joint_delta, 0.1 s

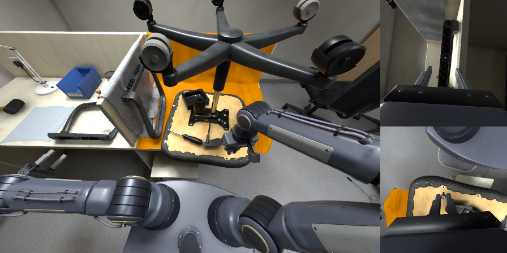R joints -42 2 -12 124 -19 65 -159, 288 -125 161, 0 0 -100, -33 94 0, 14. L joints 98 63 0 47 78 113 -44, 192 705 48, 95 -30 7, 7 0 -100, 58. Torso joints 394. Base. Head 9 54. Camera 42 13 647, 57 9 -81, 15 -99 0

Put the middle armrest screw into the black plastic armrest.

R500499500499500501500486 L507474548563468450473500 E500500
